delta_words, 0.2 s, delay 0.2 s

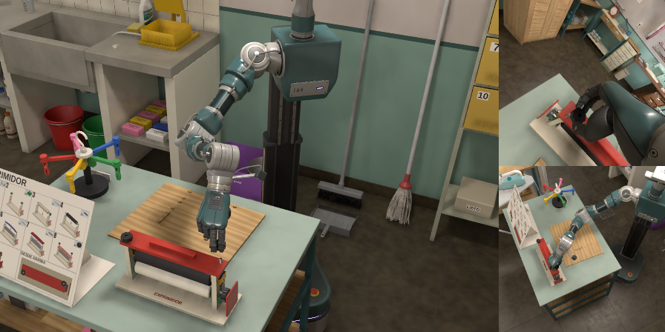R -60 956 1082, -3 100 0, -14 0 -99, 22, tips 14 28 124, 23 66 125, 6 65 125, -10 43 56, -22 42 51. Base. Camera 1171, 1 55 83, 100 -2 0

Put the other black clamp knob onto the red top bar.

R right 5 down 6 near 11 ccw 4 tipright 1 close 15t501512497i499493498m500495498r500500500l501499500 B500500500
